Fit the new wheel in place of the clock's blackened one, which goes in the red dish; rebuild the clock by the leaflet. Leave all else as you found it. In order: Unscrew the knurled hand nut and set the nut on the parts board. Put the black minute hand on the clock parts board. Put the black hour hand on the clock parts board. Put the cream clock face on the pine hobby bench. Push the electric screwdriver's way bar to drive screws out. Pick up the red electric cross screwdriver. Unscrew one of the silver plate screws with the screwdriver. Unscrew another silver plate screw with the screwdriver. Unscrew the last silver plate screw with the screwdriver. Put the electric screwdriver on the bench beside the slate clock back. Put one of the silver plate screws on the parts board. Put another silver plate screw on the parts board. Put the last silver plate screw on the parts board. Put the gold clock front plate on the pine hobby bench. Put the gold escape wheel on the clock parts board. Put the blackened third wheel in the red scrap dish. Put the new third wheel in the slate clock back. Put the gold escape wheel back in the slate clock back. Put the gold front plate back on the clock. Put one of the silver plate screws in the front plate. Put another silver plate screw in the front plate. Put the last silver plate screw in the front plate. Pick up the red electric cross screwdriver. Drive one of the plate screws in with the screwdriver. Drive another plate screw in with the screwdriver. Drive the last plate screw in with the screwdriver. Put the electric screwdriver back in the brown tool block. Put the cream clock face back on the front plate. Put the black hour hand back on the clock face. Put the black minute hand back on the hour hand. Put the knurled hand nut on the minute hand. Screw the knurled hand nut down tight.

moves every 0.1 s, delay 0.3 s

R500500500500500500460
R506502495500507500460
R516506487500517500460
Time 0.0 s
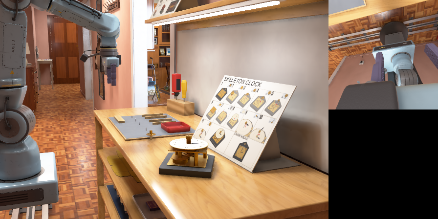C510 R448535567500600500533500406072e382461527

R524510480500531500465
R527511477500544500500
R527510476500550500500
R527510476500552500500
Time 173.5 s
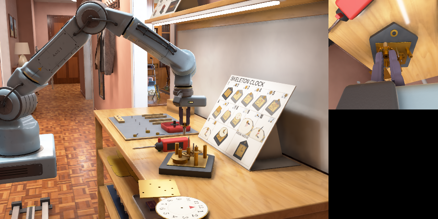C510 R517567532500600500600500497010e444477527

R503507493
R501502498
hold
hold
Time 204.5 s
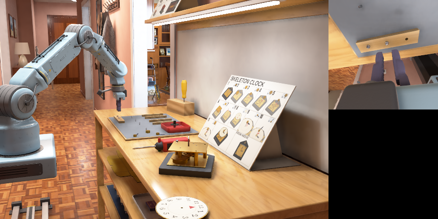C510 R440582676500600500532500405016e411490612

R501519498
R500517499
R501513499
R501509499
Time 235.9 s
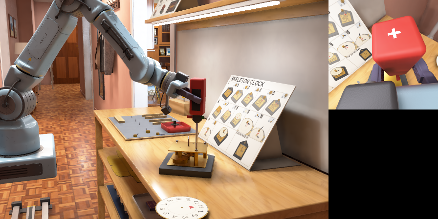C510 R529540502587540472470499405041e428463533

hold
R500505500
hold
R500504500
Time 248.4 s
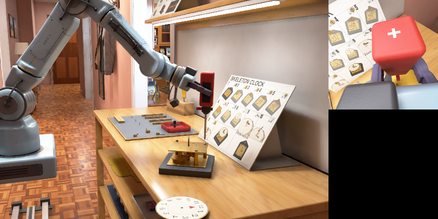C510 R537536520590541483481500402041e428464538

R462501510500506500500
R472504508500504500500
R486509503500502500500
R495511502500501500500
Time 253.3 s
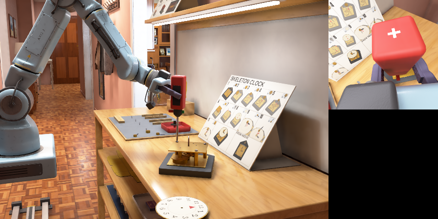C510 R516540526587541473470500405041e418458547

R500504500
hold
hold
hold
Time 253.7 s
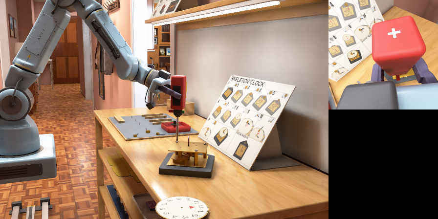C510 R516540526587541473470500405041e418458547

hold
hold
hold
hold
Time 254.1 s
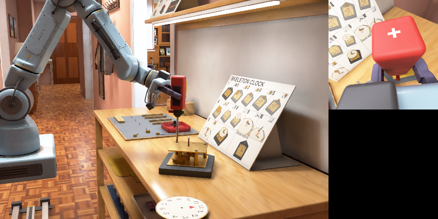C510 R515541526587541473470500404041e418458547

hold
hold
hold
R501504500
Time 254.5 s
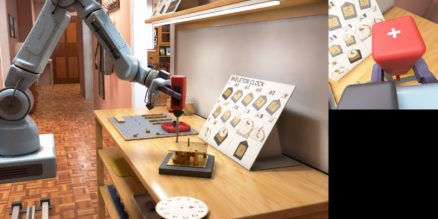C510 R515541526587541473471500404041e418458547

hold
hold
hold
R500502500501499500500
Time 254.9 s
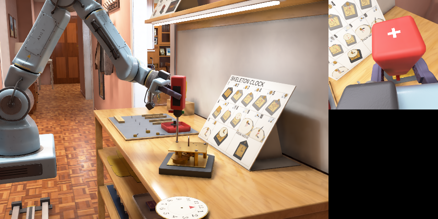C510 R515541526588541474472500404041e418458547

R499500500501497500500
R499498501501496500500
R499497501500495500500
R499495501500495500500
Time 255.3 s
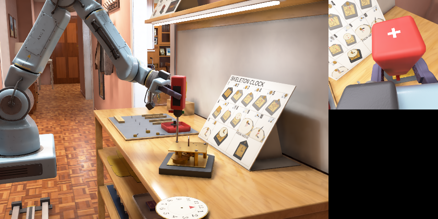C510 R515541526588541475473499404041e418458546

R499494500500496500500
R500492500500497500500
R500491500
R499493500
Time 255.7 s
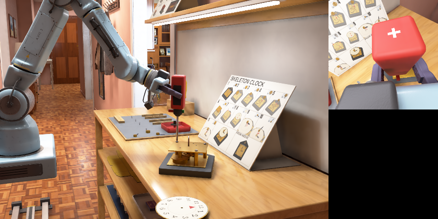C510 R515540526589541481479500402041e417457543

hold
hold
hold
B500501500
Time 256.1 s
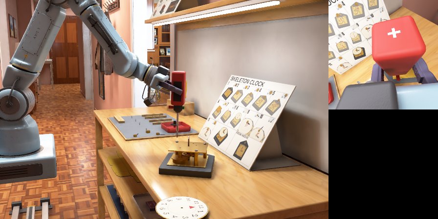C510 R515537526590541484482500402041e414456542

B500507500
B500515500
B500523500
B500531500
B500539500
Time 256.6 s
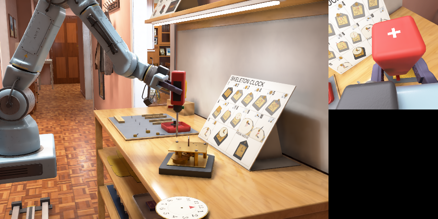C510 R515537527590541484482500402041e414456543

B500545500
B500550500
B500555500
B500560500
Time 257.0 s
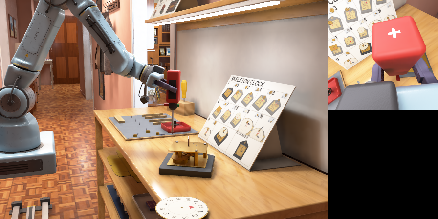C510 R510537539590541484482500402041e410456555

B500564500
B500566500
B500568500
B500569500
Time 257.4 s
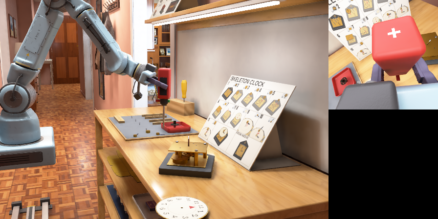C510 R503537562590541484482500402041e402456577

B500568499
B500568499
B500566500
B500562500
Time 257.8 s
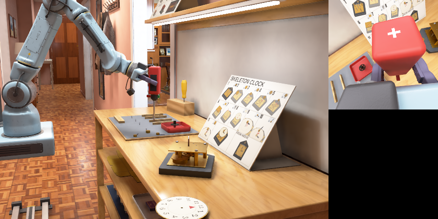C510 R493537590590541484482500402041e392456605

B500558500
B500552500
B500548500
B500541500
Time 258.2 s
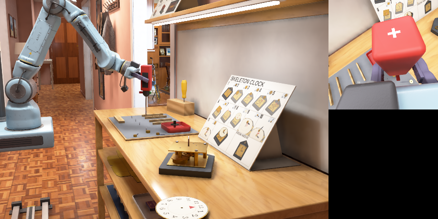C510 R484537617590541483482500402041e383456632

B500535500
B500526500
B500519500
B500511500
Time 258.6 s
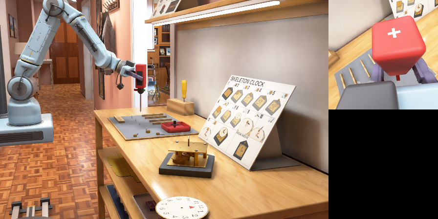C510 R477537637590541483482500402041e376456652

hold
hold
hold
hold
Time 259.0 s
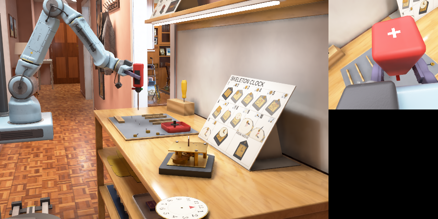C510 R474537645590541483482500402041e373456661

R504499516500498500500
R510499533500496500500
R516498550500494500500
R519498560500491499500
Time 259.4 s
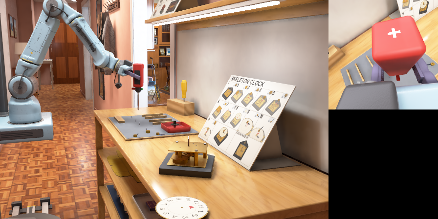C510 R474537645590541483482500402041e373456661

R519497564499489499500
R520498566499487499500
R519497565500487499500
R519498566500486500500
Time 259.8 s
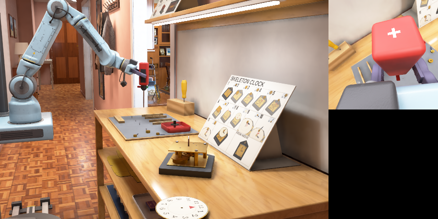C510 R480536664591541492491501400041e376458668

R519497567500485499500
R520497565500485499500
R519497564500486499500
R519497565500486499500
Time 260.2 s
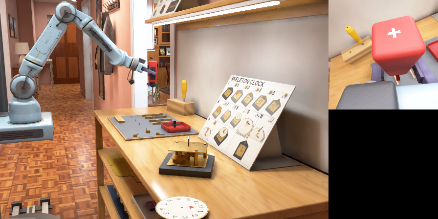C510 R489536693591540510510500401041e382462676

R520498565500486499500
R523499561500487499500
R529501556500489499500
R534503549500491499500
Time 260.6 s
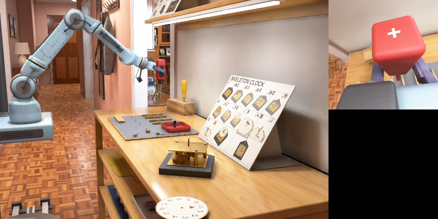C510 R497535722587539529532500405041e390469682

R532504535500493499500
R526504520500496499500
R516501508
R506500502
